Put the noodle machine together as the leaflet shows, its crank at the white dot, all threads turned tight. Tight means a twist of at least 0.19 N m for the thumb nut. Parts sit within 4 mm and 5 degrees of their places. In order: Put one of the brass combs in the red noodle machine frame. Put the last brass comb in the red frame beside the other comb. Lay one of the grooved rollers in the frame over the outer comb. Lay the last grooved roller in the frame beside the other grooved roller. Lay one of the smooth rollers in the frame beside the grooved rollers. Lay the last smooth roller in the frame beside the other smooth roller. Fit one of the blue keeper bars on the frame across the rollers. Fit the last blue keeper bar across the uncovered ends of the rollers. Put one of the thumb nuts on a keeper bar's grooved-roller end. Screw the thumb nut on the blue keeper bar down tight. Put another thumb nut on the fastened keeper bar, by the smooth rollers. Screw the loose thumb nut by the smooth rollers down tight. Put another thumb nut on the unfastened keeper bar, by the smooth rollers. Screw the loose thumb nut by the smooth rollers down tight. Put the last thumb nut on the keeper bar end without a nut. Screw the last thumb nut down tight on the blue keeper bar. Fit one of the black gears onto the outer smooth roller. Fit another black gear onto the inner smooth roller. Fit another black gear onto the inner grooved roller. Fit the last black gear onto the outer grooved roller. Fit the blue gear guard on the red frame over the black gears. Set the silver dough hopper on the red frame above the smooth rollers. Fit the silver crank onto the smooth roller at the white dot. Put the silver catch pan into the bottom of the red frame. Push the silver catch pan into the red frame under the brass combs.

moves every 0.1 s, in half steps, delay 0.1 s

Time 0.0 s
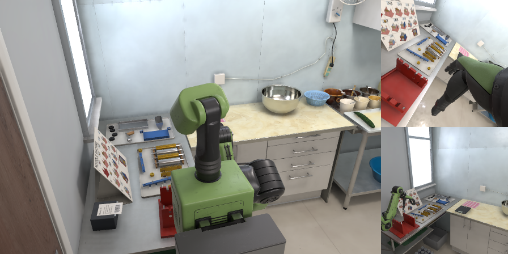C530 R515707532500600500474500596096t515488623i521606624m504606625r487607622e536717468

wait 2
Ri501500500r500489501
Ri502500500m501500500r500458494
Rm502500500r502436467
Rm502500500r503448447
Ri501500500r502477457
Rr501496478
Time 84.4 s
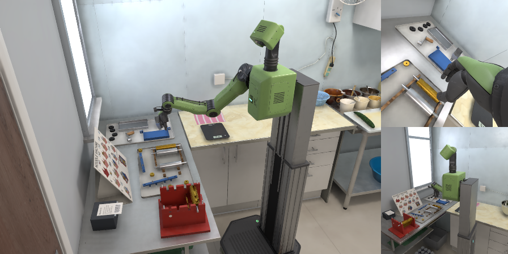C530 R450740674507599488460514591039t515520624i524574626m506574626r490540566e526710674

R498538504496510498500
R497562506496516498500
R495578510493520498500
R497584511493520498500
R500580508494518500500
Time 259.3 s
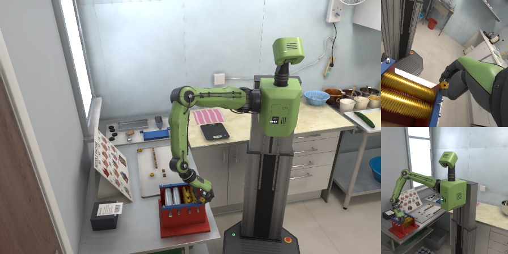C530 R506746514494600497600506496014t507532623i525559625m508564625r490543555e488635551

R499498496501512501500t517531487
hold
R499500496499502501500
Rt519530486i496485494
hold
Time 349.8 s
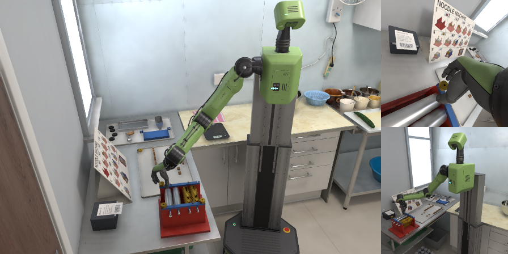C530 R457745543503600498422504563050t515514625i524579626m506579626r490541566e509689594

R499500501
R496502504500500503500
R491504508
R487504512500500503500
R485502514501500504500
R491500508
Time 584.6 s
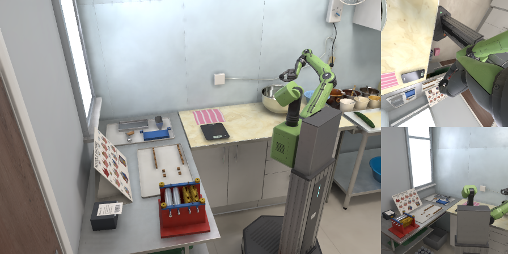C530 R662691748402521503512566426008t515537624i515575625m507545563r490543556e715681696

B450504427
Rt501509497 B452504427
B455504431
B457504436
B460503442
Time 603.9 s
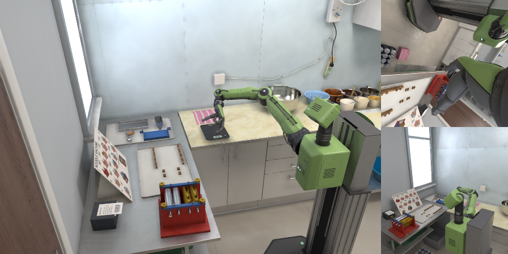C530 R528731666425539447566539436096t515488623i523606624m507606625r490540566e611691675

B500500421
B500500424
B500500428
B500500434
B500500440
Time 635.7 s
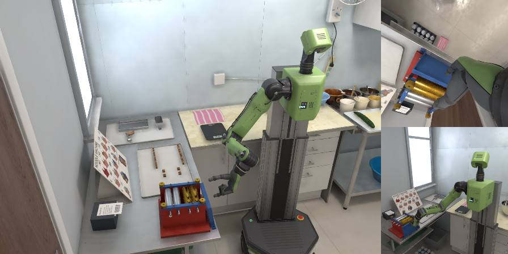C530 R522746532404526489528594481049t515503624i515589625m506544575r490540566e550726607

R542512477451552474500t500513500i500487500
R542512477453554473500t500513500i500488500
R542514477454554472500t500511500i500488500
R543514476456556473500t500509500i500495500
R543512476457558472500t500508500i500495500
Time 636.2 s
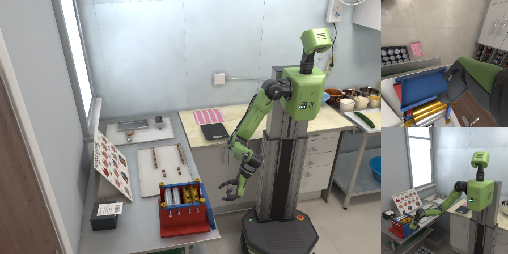C530 R534751527416551519525568431022t515520624i515571625m506544575r490540566e557729600

R543512476460560472500t500500499i500496500
R543512476460560472500t500504499i500490498m500500498r500500498
R543514476461562470500t500499500i500499500m500499500r500499500
R542514475464562470500t500505500i500497499m500500499r500500499
R542514475467562471500t500501501i500503501m500500501r500500501
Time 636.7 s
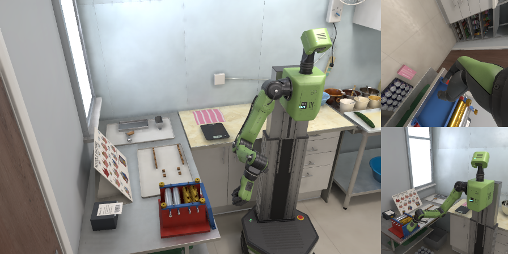C530 R546755521450580535490535407015t515524624i515566625m506543574r490540566e563730595

R543514476467564471500t500501500i500499500
R542516477470566471500t500505499i500495499m500500499r500500499
R542516477473566471500t500501500i500501500m500500501r500500501
R539516477474566472500
R539516477475564474500m500500501r500500501
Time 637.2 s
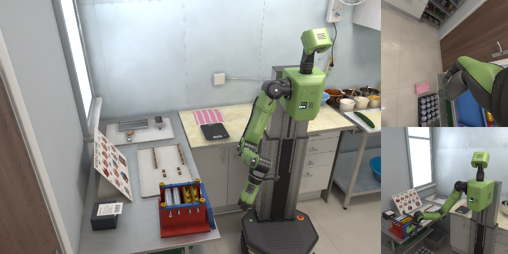C530 R559760515495596527442520421012t515527624i516565625m506543574r490540566e569732591

R535514481481554477500
R526510487486542483500i499501500
R514506492490526490500
R507502496496512496500
hold
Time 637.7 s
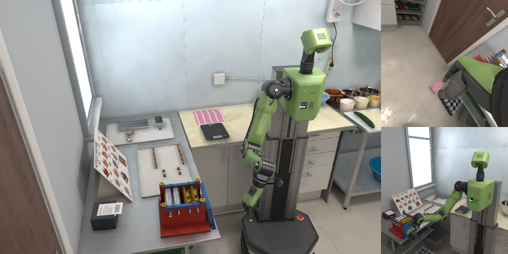C530 R566763511516598514422521441014t515527624i515567625m506543575r490540566e572733590

hold
hold
R500490500e499492501
R500476500e499476501
R500460500e500462500
R501450501e499456499
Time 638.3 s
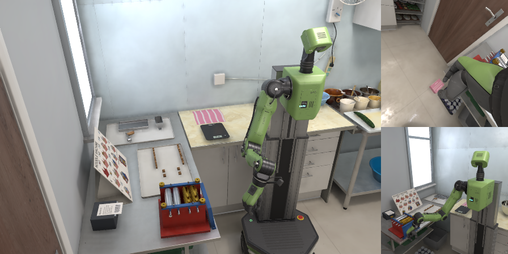C530 R566759511516598514422521442014t515527624i515567625m506543575r490540566e572728589

R501448501e499456499
R500452500e499458499
R500460500e500460500
R500462500e500460500
R500460500e501460501
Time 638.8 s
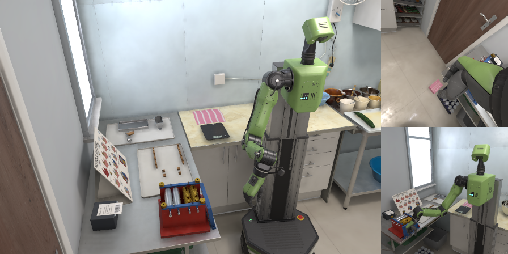C530 R566746511516598514422521442014t515527624i515567625m506543575r490540566e572717589

R500464500e500460503
R500476500e503464506
hold
hold
hold
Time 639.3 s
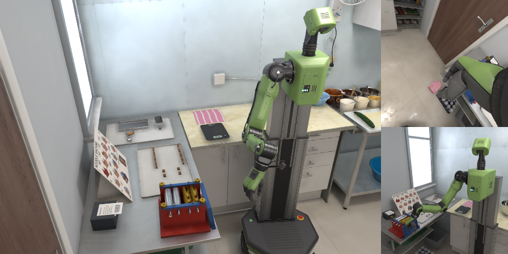C530 R566740511516598515422521441014t515527624i515567625m506543575r490540566e573710590

hold
hold
B501500498
B504500490
B510500475
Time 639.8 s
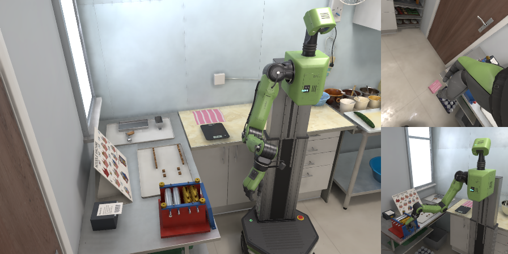C530 R564740512516598514421521442014t515527624i515567625m506543575r490540566e572710590

R499500499 B517499460
B523499447
B527499438
R499502499 B529498432
B530498428
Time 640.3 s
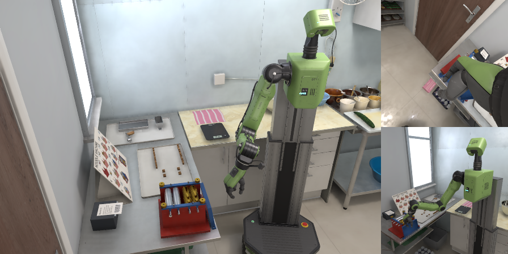C530 R538740517518598511411521460014t515527624i515567625m506543575r490540566e562710593

B530498431
B528498437
B524499445
B519499456
B513499469
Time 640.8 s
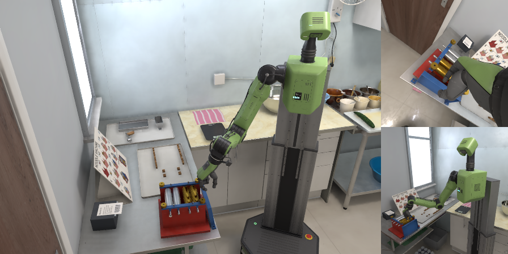C530 R512740530520598507404521480014t515527624i515567625m506543575r490540566e552710598

R503496503 B506500484
R503496500
hold
hold
hold
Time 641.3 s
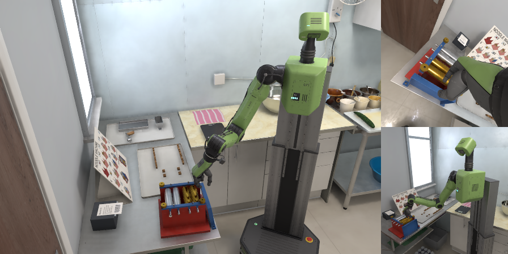C530 R509740532521598506404521483014t515527624i515567625m506543575r490540566e551710599

hold
R501514501
R503524503
R503528503500500500500
R500526503
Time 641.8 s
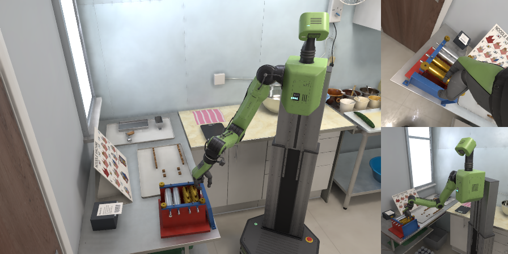C530 R509744532521598506404522483014t515527624i515567625m506543575r490540566e552711600

R500516503500500500500
R500504500
hold
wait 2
R501512499
R501526499499500499500
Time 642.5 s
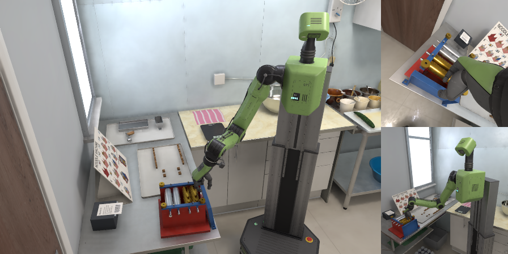C530 R509746533521598505404522483014t515527624i515567625m506543575r490540566e552711601

R503530500
R503528500
R503526500497498500500
R503522500
R503512500
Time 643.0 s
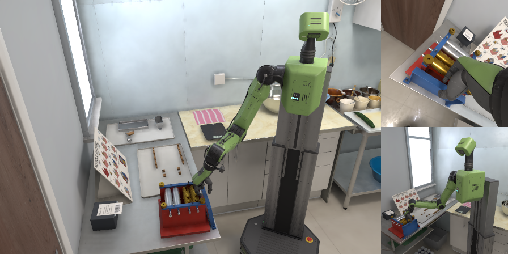C530 R510753532522598504404522481013t515527624i515566625m506543575r490540566e554712602

hold
Ri500502501
Rt500504500i500498501
Rt500505500i500497500
Rt500505500i500495500
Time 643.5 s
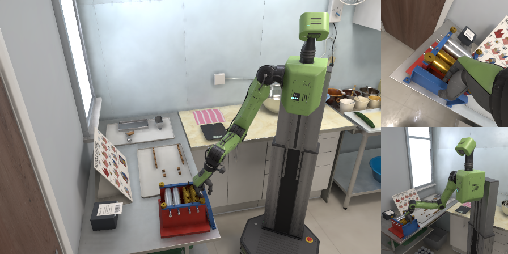C530 R510754533522598504404522481010t515529624i515565626m506543574r490540566e554712603

Rt500504500i501494500
Rt499500500i500499500
Rt501505498i501495498m500500499r500500499
R500500500t501510497i501491497m500500497r500500497
Rt502514496i502488496
Rm500500497r500500497
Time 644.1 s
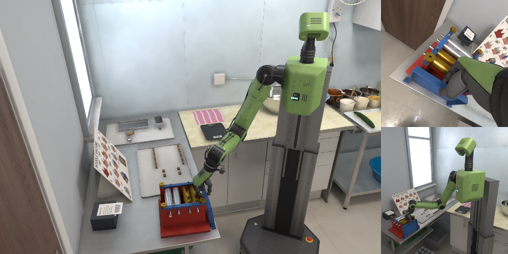C530 R510755532522597504404522481006t515532624i515562625m506544573r490540564e554712603

Ri502488496m500500497r500500497
Rm500500497r500500497
Rt501512496m500500497r500500497
Rm500500497r500500497
R501496499
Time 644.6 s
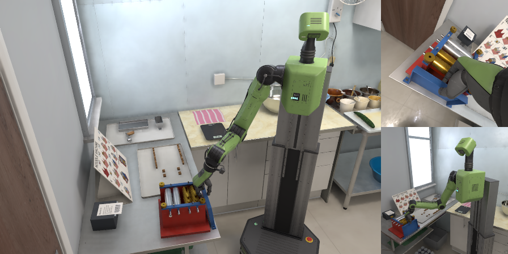C530 R510755533522597504404522481006t516532624i516562625m506544568r490540560e554712603

R501482499m500500497r500501497
R501466499501502501500
R500456500t501512497m500500497
R503450497i502487496m500501498r500501499
R510444488500498500500
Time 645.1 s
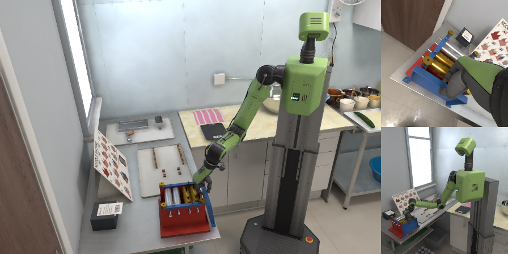C530 R510748532521598504404522482006t516532624i516562625m507544564r490541557e553711601

R523438475496498498500
R540428460489496497500m500501499r500501499
R553420448483494497500
R560414444479494495500
R558412445479494495500
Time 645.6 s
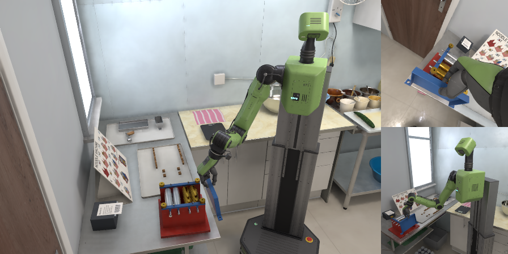C530 R519729523523597496405521477006t515532624i516562625m507546563r490543555e555710592

R550406451479498495500
R530408459480504496500
R475434479490520498500
R421466500501536499500
R390484517507542499500
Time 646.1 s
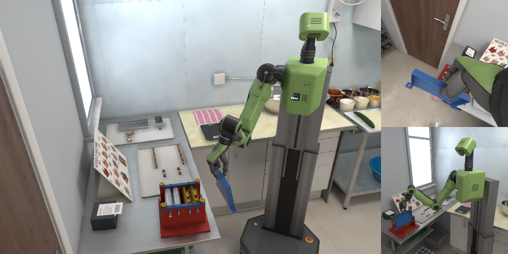C530 R522708513524595480404520482006t515533624i516562625m507546563r490543555e552703581

R383490527508544500500
R387492537508546500500
R394492544508546500500
R402492550506544500500
R409492552506542500500
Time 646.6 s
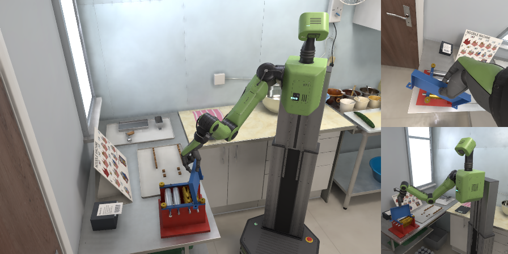C530 R492706521517596479405522524006t515532624i516562625m507546563r490543555e536692583

R429494544504532499500
R451494532503524500500
R477494519
hold
hold
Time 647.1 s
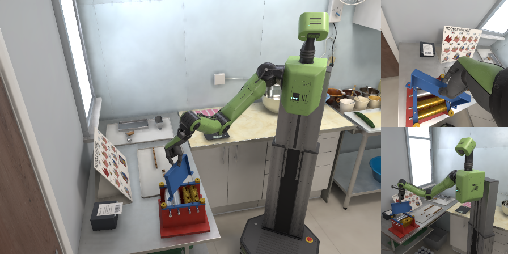C530 R478705529512597478413521545006t515532624i516562625m507546563r490543555e530687585

hold
B499500501
B492500510
Rt502512496 B481500522
R506494503 B476499529
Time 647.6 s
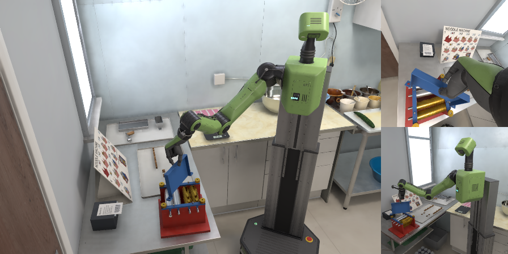C530 R480706528513597479413521544006t515532624i516562625m507546563r490543555e533687585

B483500521
hold
R495504494500502500500
hold
hold
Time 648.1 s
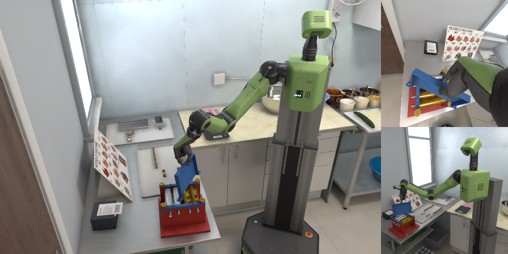C530 R487706527513597479411521540006t516533624i516562625m507546563r490543555e536687585

hold
hold
hold
hold
hold
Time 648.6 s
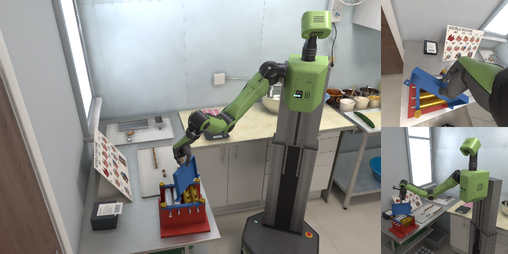C530 R487705527513597478411521540006t516533624i516562625m507546563r490543555e536687585

R498498504500502500500
R488492517498510504500
R471490533496522507500
R450492552494536511500
R435494569494546514500
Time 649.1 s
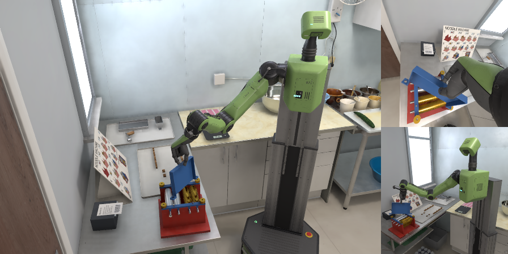C530 R482705531507597476415519550006t516533624i516562625m507546563r490543555e533686590

R432496583494552517500
R436504590497554517500
R452526592501552513500
R469550587504548507500
R493576569507542499500
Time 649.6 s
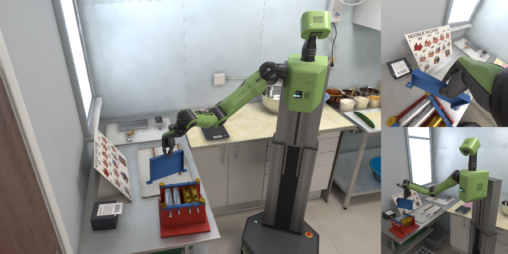C530 R465709554482595476446511583006t516533624i516562625m507546563r490543555e527685602

R515592546509536492500
R539596513503536486500
R553588483498536483500
R556576467496532484500
R551566466496524487500
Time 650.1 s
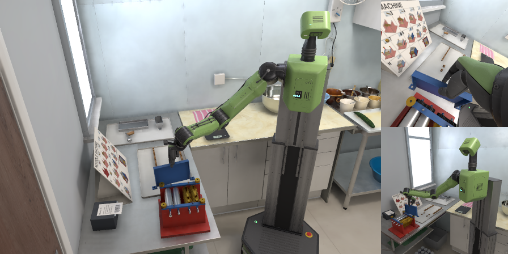C530 R472733559486598485479512597006t516533624i516562625m507546563r490543555e533691596

R530554480497514491500
R513540493
R503520500
hold
hold
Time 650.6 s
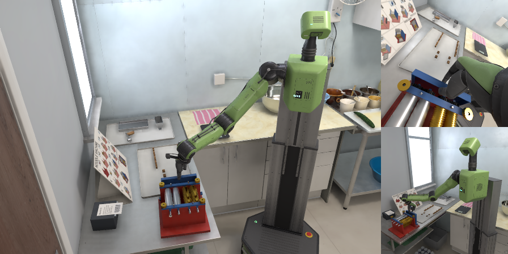C530 R478745556489598484489514598006t516533624i516562625m507546563r490543555e536692592

hold
hold
hold
R500496500
Rt502511497
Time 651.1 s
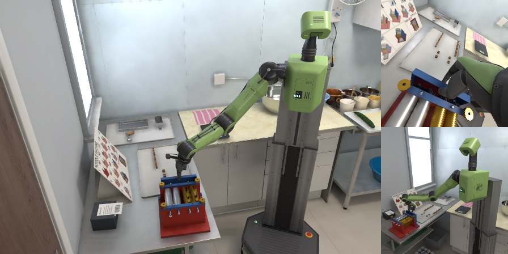C530 R478745555489598484488514598006t516533624i516562625m507546563r490543555e536692592

R500496500
hold
hold
R503498503500496503500
R504498504498490507500
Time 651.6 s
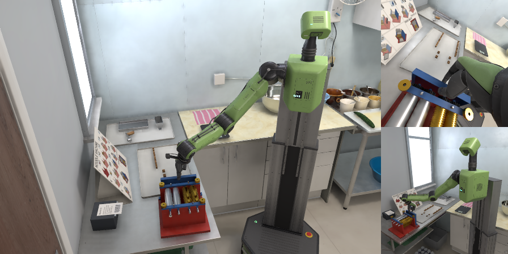C530 R478744555489598484488515598007t517532624i516562625m507546563r490543555e536692593

hold
hold
hold
hold
hold
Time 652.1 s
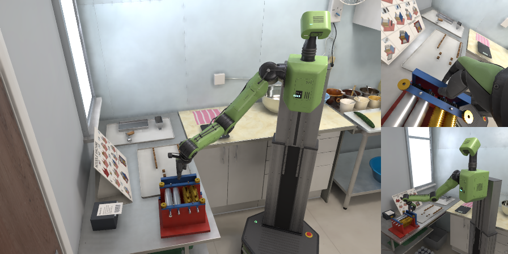C530 R478744556487598483484515598007t517532624i516562625m507546563r490543555e537694595

hold
R503498500
hold
hold
hold
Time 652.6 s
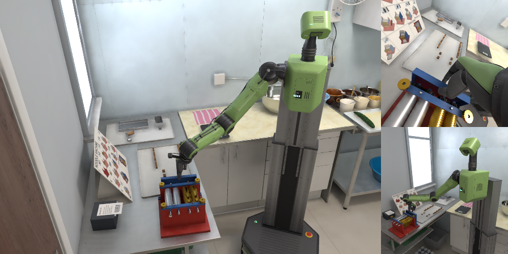C530 R478745556487598483484515598007t517532624i516562625m507546563r490543555e537694595

R501504501500498500500
R501508501
R501510501500498500500
R500508500
hold
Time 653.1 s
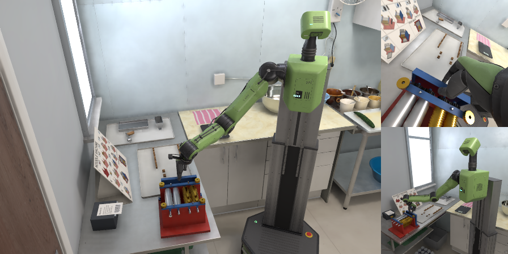C530 R478747556488598483482515597007t517532624i516562625m507546563r490543555e537694595

hold
R501498499500500500500
hold
hold
hold
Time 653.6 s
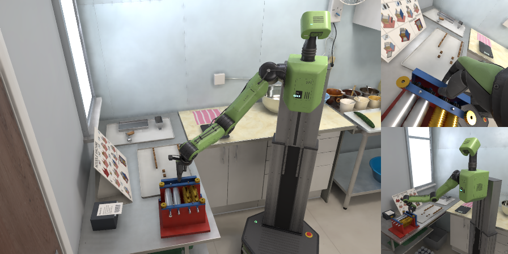C530 R478747556488598483482515597007t517532624i516562625m507546563r490543555e537694595

R500502500
R501506501
R501510501
R501510501499500501500t500512497
hold
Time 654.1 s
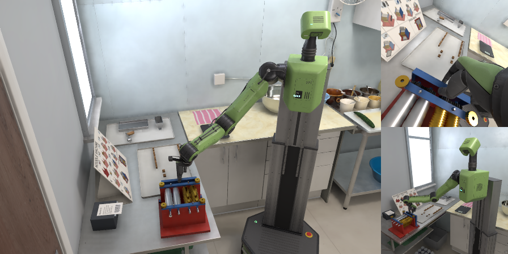C530 R478750556487598482482515597006t517532624i516562625m507546563r490543555e538695595

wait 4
R500502500t500506498i501493498
Rt500499500i500499500
Rt500498500i500502500
R500500500t500498500i500503500
Rt500497500i500504500
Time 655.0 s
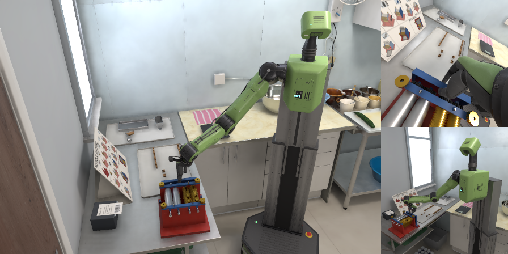C530 R478750556487598482482516597009t516530625i516563626m507546563r490543555e538695595

Rt500497500
Rm500499504r500499503
Rt499499500i499501500m500498507r500497506
R500490500m500498507r500497507
R500476500501500501500m500498505r500498506
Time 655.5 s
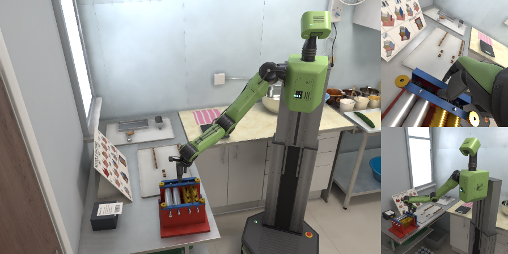C530 R478750556487598482482515597013t516527625i515567626m507544567r490541559e538695595

R498474513504500502500m500499504r500500505
R495486535508500503500m500500502
R494500549511500503500m500500502
R493508551511500503500m500501502
R495516535
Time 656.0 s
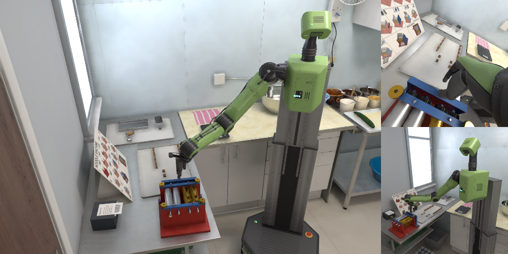C530 R477746564485598488482509598013t515527625i515567626m507542572r490540565e536696602

R498522513
R502518496497500500500
R503508483
R504502480496500498500
R503500483
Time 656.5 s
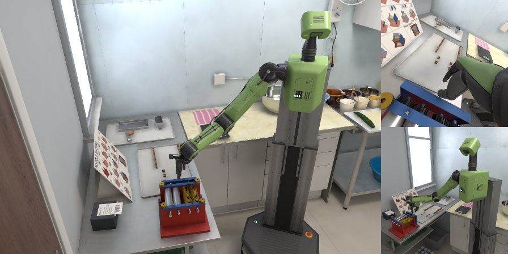C530 R477750565485598488482509598013t515527625i515567626m507543574r490540566e537696601

R503500486497500500500
R502500485497500500500
R502496490
R499490501
R498482510503500500500
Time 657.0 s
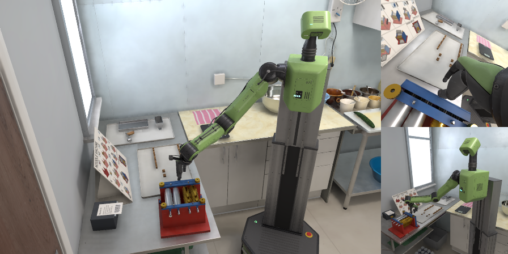C530 R477750562485598486482511598013t515527625i515567626m507543574r490540566e537696599

R498470510504500502500
R500464508
R500464506503500500500
R501474504503500500500
hold
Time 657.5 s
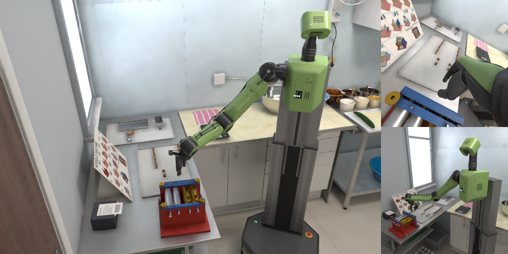C530 R477742564485598489482508598013t515527625i515567626m507543574r490540566e535695601

R500498500
hold
R500498500
Rt500498500i500502500m499500501
Rt499490502i500511502m499501511
Rt499477502i502524502m498515535
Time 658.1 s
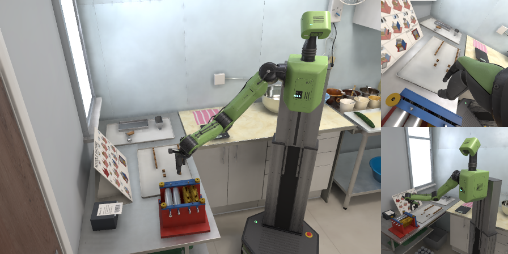C530 R477741564484598489482508598015t515526625i515568626m506543574r490540566e535695601

Rt500468499i506531499m498537547
Rt501470496i506525497m500557538
Ri507516496m502544517
Rt500491498i504507498m502527502
Rm501512499
